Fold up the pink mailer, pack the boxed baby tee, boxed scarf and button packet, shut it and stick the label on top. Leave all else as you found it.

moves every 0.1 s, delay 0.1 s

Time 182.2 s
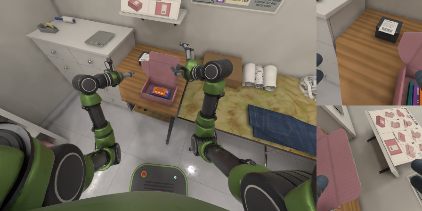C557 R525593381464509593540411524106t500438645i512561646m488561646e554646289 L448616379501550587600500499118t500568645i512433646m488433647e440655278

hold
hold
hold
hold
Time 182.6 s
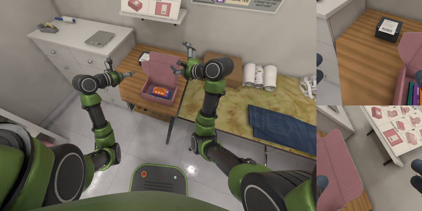C557 R526593381467511594548416527106t500438645i512561646m488561646e554646290 L448616379501550587600500499118t500568645i512433646m488433647e440655278

hold
hold
R500499498 L501499500
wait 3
R501497498496503507500
R502495496493507513500
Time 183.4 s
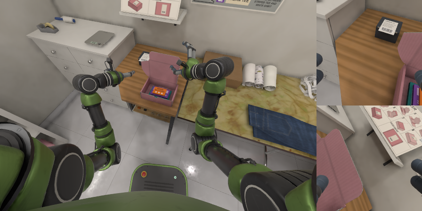C557 R526592381468512594549417527106t500438645i512561646m488561646e554646290 L448616379501550587600500499118t500568645i512433646m488433647e440655278

R502492495489509517500
R502492494488510518500
R503492493488510518500
R503493491488510518500
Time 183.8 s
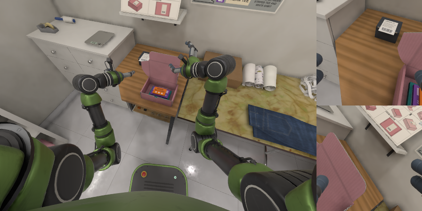C557 R526590379475518595568433531106t500438645i512561646m488561646e554644292 L448616379501550587600500499118t500568645i512433646m488433647e440655278

R504493490488510518500
R505493490487510518500
R506494490487510518500
R507496489487510518500
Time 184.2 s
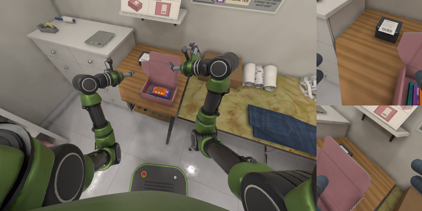C557 R528589377481527595582451530106t500438645i512561646m488561646e554643293 L448615379501550587600500499118t500568645i512433646m488433647e440655278

R508498489487510518500
R510500489487510518500
R513503490487510518500
R516506491487510518500
